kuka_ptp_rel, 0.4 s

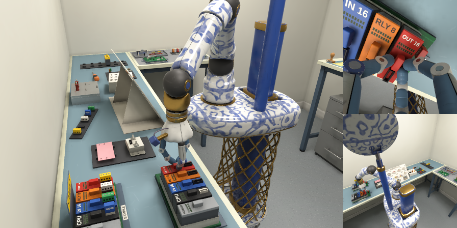R joints -63 38 -20 92 17 52 127, 391 390 88, 0 3 -100, 0 -100 -3, 13, tips 0 -18 145, 8 10 143, -8 10 144. Torso joints 582. Base. Camera 605 1001 578, -27 -85 -45, -95 30 0

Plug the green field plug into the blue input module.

PTP_REL {A1 -0.05, A2 -0.21, A3 -0.08, A4 -0.13, A5 -0.10, A6 0.33, A7 0.09}
GRIP(31.0)
SET_thumb({thumb_x 0.0, thumb_y -3.4, thumb_z 0.6})
SET_index({index_x 7.3, index_y 1.1, index_z 2.1})
SET_middle({middle_x -6.6, middle_y 1.2, middle_z 1.6})
